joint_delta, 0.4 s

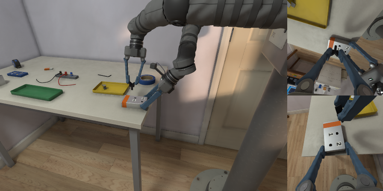R joints 86 -4 -119 89 -161 76 84, 560 140 24, 63 14 -77, 22 -98 0, 69. L joints 94 6 -113 57 -123 109 -58, 640 117 109, -1 36 -93, -96 -28 -10, 23. Camera 310 732 427, 35 -79 -50, -92 -40 -1

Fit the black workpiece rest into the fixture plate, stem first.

R500501500500500499499490 L486405396387508597360477
